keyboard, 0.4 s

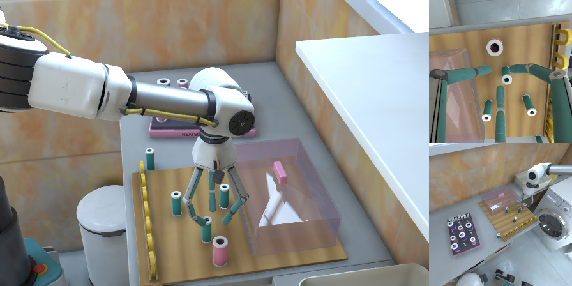R 2 760 814, -1 100 1, -90 -1 43, 37, tips 0 -25 199, 22 13 199, -22 13 199. Base. Camera 1678, 0 58 82, 100 0 0

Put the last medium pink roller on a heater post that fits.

> d7 f2 s24 x1
